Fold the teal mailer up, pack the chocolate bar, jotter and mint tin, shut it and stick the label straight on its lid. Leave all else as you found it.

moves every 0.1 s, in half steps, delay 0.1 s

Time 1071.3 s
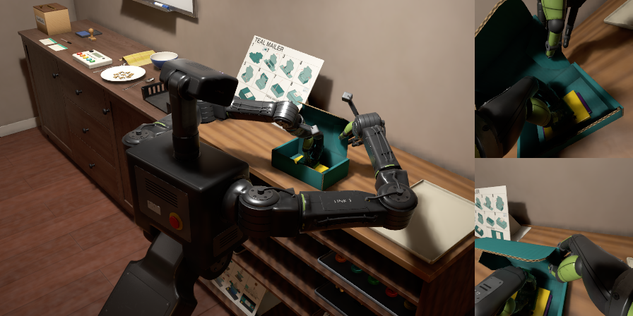C530 R584688603450571550571500570003t514541622i521559624m504560624r488560622l473560609e594674487 L563709604506600504425507435018t515470624i521437626m504437626r487436622l473434609e473672621

R511498483t500501500i500499500m500499500r500499499l500501500
R515500476t501501499i500500499m500501500r500501500l500502500 Lt500507501
R521496471t500500499i500501499m500502499r500503500l500503500 L494520499
R524492466t501487500i500511500m500509499r500509500l500510500 L487504497502506502500
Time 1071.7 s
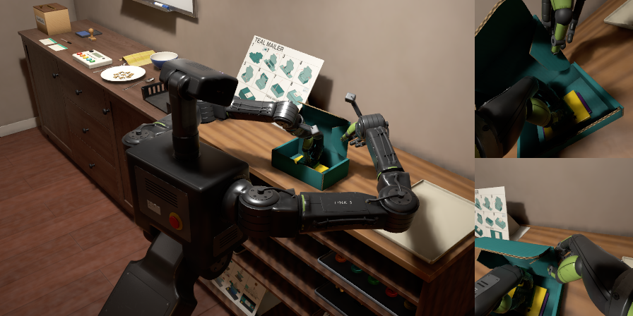C530 R587688599450571550571500570009t514539622i521562624m504562624r488561622l473563609e594675482 L563710604506600504425507435018t515470624i521437626m504437626r487436622l473434609e473672621

R527490462t500490502i500508501m500504501r500506500l499506500 L476482493502514502500t500507502
R522484467495498497500t500487502i500507501m500507501r500508500l499508500 L461458492500516500500e465478518
R514474477488498492500t500492501i500503501m500504501r500506500l500506500 L448440495500512498500t499498500e457470519
R508466488481498488500t500494501 L432444506499506496500t500494499e445476522
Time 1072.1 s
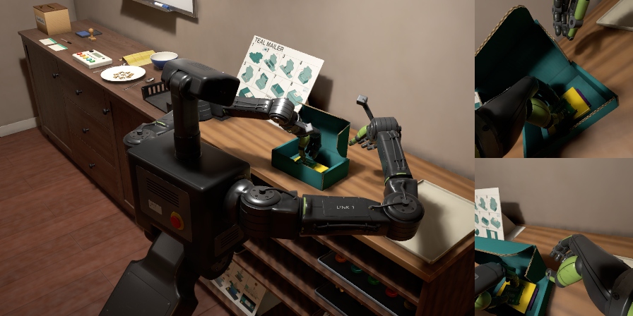C530 R593685591451573548571501570030t515526624i521571625m504570625r488570622l472572609e594673477 L558704603505600504419507442025t515476626i521437626m504437626r487436622l473434609e466668625

R504462499476498483500t500496500i500502500m500502500 L424454520495504497500e432484525
R501460506476498481500r500501500 L425468540491502496500
R501462506476498483500t501498500m500502500r500501500l499501500 L428478556488500492500
R501464504474498483500r500501500 L430488564486502493500t500499500
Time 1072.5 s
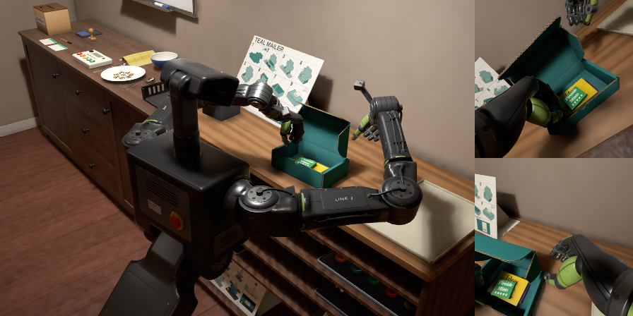C530 R595677591462587532570505571038t515520624i521574625m504573625r487574622l473576609e593664486 L540695611510599498418507443019t515471625i521437626m504437626r487436622l473434609e447668630

R500460502474498481500t500498500i500501500m500502500r500502500l500502500 L433488563486502493500
R500458502474498481500 L452492555482494492500
R501456504471498479500t500498500i500502500m500502500r500502500e475440554 L475498546476486495500r500499500
R498456509469498478500r500501500l500501500 L489502543473484496500
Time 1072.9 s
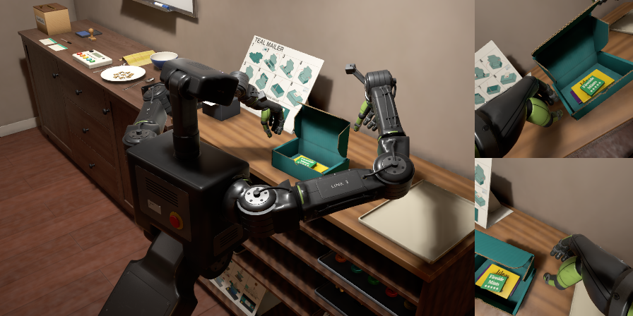C530 R596670591473595515570509571041t515519624i521575625m504575625r487576622l473578609e589652497 L530693622516598487420505440018t516470625i521437626m504437626r487436622l473434609e431672632

R491456514469498478500r500501500 L492502540471482496500
R472462532474498483500 L490504541473482496500
R450470553481498486500 L490502541473482496500t499501500m500499500l500499500
R434482567490498490500 L492502540473482496500
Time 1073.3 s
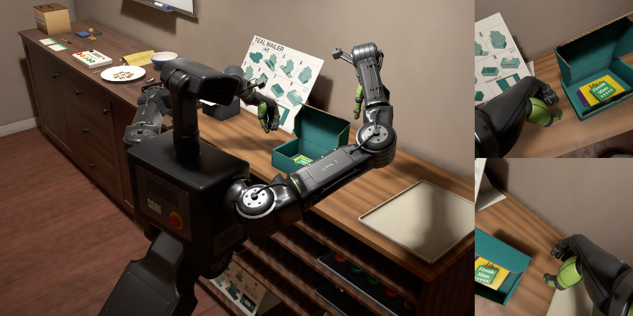C530 R591661598488599492571514569044t515518624i521576625m504576625r487577622l473578609e579641514 L528694632522591466430491429018t515470625i521437626m504437626r487435622l473434609e427675632

R427492572 L494502542473484496500
R429508570e445492569 L506502548473484496500
R432522565e449500560 L517504554473482497500e523502501
R456518542 L540504555481486498500e547496502
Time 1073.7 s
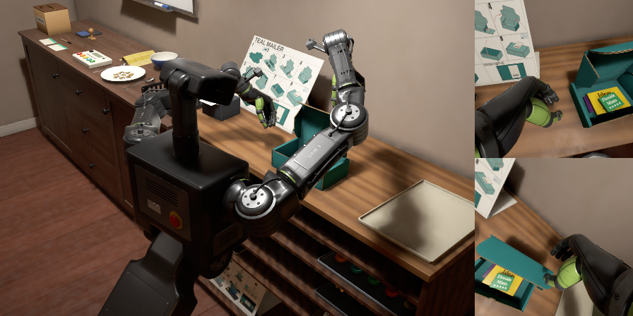C530 R577662612490599490570514570044t515518624i521576625m504576625r487577622l473578609e567640529 L529695641529583452438479425020t515471625i521437626m504436626r487435622l473433609e429676632

R484506513 L563500556491494498500
L576500550498498498500
L583500544
R499498496500500500500 L584504521
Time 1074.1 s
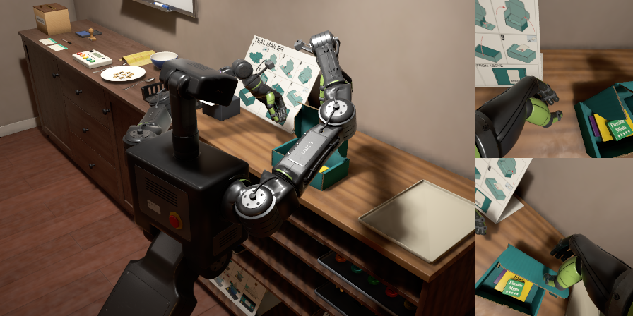C530 R573664616490599490570514570044t515518624i521576625m504576625r487577622l473578609e565640531 L543696654533579448441474424020t515471625i521437626m504436626r487435622l473433609e448675631

L582506493
L556502484502498500500
L522498489
hold
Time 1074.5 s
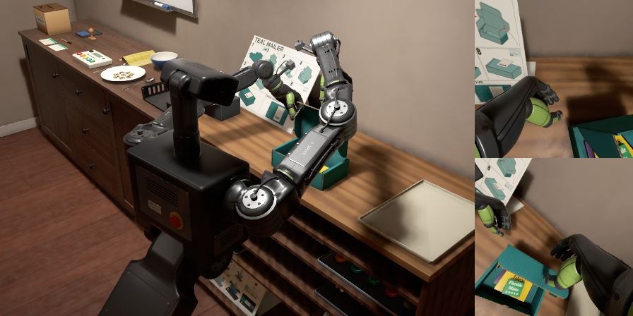C530 R573664616490599490570514570044t515518624i521576625m504576625r487577622l473578609e565640531 L557698654533579448441474423020t515471625i521437626m504436626r487435622l473433609e460673627

hold
hold
hold
R501498496
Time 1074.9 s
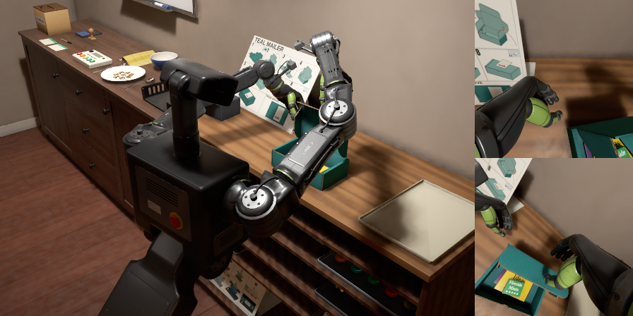C530 R573664616490599490570514570044t515518624i521576625m504576625r487577622l473578609e565640531 L557698654533579448442474423020t515471625i521437626m504436626r487435622l473433609e460673627

R501498494 L501498494
R501498494
R501498494
hold
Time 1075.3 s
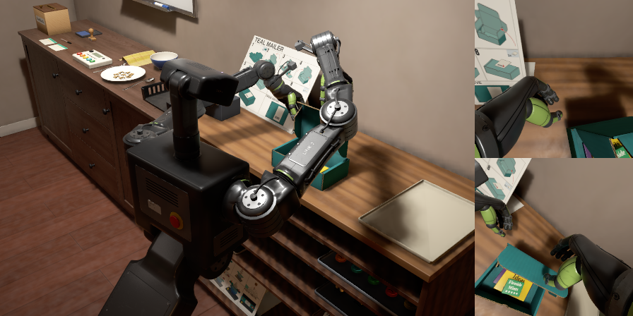C530 R573664615490599490570514570044t515518624i521576625m504576625r487577622l473578609e565640531 L557698653533579448441474423020t515471625i521437626m504436626r487435622l473433609e460674627

hold
R492516493
R485532487
R477530476
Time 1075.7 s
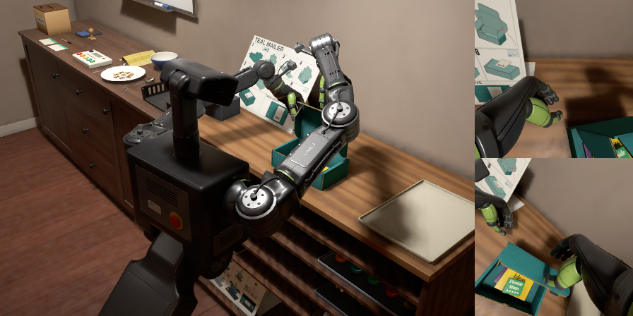C530 R571668614490599490571514569044t515518624i521576625m504576625r487577622l473578609e568642529 L557698654533579448441474423020t515471625i521437626m504436626r487435622l473433609e460674627

R466522464
R458524458
R458530458 L503500493
R461536461t500498500e523510475 L525510472
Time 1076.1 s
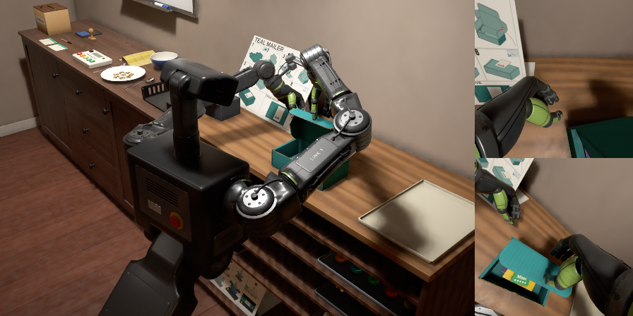C530 R563673606490599490571514569043t515518624i521576625m504576625r487577622l473578609e574644523 L558698653533579448441474423020t515471625i521437626m504436626r487435622l473433609e460674627

R464540465 L549522449
R469544468 L559524439
R476544472500500500500t500501500r500497500l500497500 L560524436e541506481
R482530481509500492500t500506500i500498500m500499500r500495500l500495500 L558526437e539504480
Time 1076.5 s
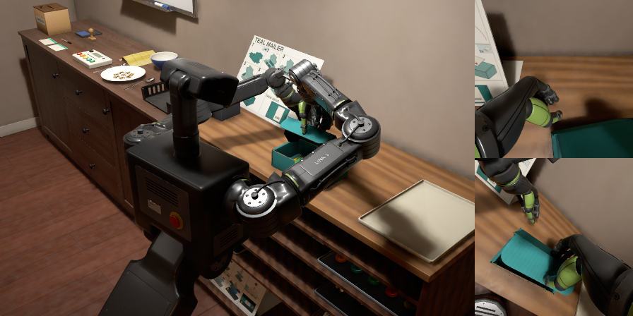C530 R556684599492599492571512570046t515516624i521576625m504577625r487575622l473577609e579647519 L571704639533579448441474423020t515471625i521437626m504436626r487435622l473433609e467676624

R487518488515500485500t500509499i500497500 L552530438
R490512490519500482500 L547538439
R492510491518500480500i500497500m500498500r500498500 L539540443
R494512493518500480500t501506500i500496500m500497500l500499500 L513526456
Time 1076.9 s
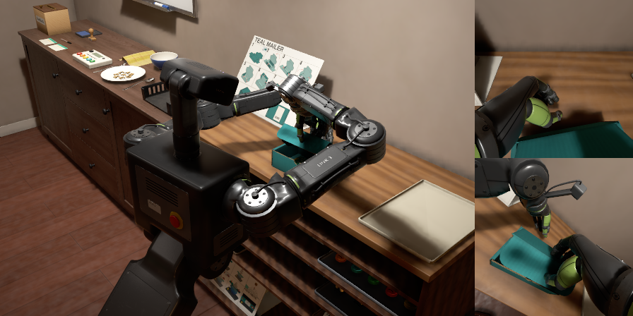C530 R555686598504600504571494570040t515520624i521575625m504576625r487572622l473574609e581648516 L581712628533579448441474423020t515471625i521437626m504436626r487435622l473433609e475679620

R495512495519500482500l500498500 L488508472
R493512495519500482500t500506500m500498500 L485498489
R495512495518500480500t500507499i500497499m500498500r500499500l500497500e500500498
R497510496517500482500t501507499i500496499m500497500
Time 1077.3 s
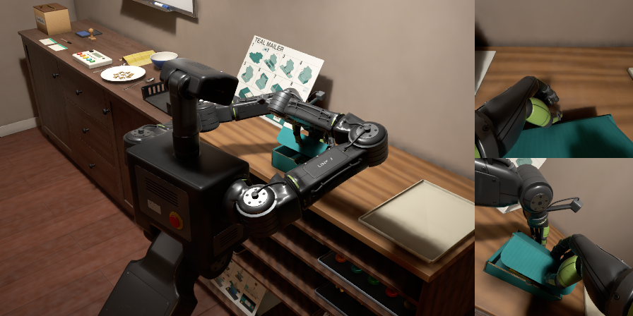C530 R554689597518597518569474568036t515522624i521573625m504573625r487571622l473571609e581648514 L579713624533579449441474423020t515471625i521437626m504436626r487435622l473433609e473681621

R498508498515500485500t501507499r500499500
R498510498515500485500r500498500
R497510496515500485500
Ri500497500l500499500
